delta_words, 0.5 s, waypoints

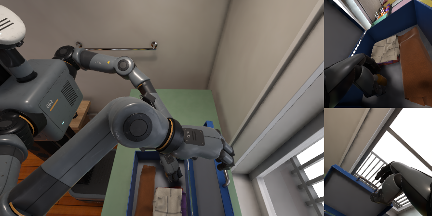R 99 369 166, 26 97 -1, 97 -26 -3, 40, tips 17 19 123, 26 75 125, 6 75 124, -15 75 121. L 14 781 260, 1 100 -1, -50 1 87, 44, tips 16 -16 124, 26 -77 125, 6 -77 125, -15 -77 121. Base. Camera 825, -2 76 65, 100 2 0

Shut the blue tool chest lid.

R right 0 open 1t500500500i500500500m500500500r500500500 L up 12 open 1t500500500i500500500m500500500r500500500 B500500500
